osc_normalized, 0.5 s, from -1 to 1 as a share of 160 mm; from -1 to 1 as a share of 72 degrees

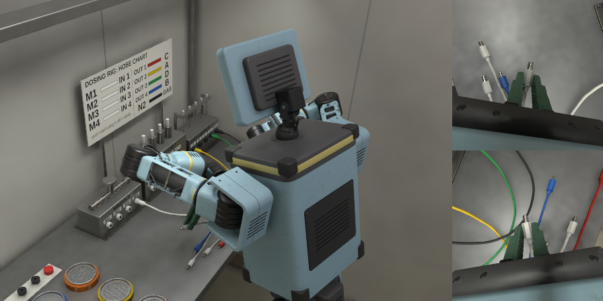R 460 -326 90, 39 -33 -86, -65 -76 0, 15. L 315 157 88, 11 49 -87, 98 -22 1, 15. Base. Camera -715 1054 1218, 60 -62 -51, -70 -71 4

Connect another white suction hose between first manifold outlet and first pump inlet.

[-0.065, 0.345, 0.250, 0.000, 0.006, 0.253, 1.00, 0.019, 0.086, 0.109, 0.001, 0.000, -0.261, 1.00, 0.000, 0.000, 0.000]
